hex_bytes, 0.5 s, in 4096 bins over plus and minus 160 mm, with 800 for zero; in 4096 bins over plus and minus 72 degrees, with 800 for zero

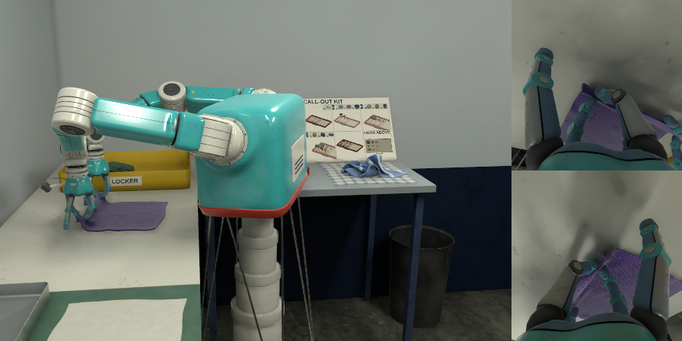R -521 532 1645, 1 100 -1, 98 -1 -21, 0, tips 0 -4 123, 77 0 121, 0 10 122, -76 0 122. L -512 532 1440, 0 100 -1, -98 0 21, 0, tips 0 5 123, 78 0 121, 0 -9 122, -80 0 120. Base. Camera 573, 0 26 97, 100 0 0

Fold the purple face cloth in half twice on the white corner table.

80881B7C0800800800FFF8008008008008008008008008008008008007F87E77C1800800800FFF8008008007E180080E800800800810800808800800800
